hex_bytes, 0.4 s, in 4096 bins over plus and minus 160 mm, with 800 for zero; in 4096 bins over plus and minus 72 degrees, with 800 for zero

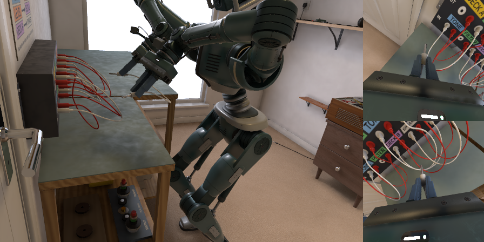R -190 252 952, -68 72 -14, -1 18 98, 12. L -105 249 739, -57 72 -38, -70 -19 69, 12. Base. Camera 448, 4 41 91, 99 -11 0

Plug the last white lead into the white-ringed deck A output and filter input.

91B32298B9B47BD725FEFBF8A159A36527BA8D9FF0800800800
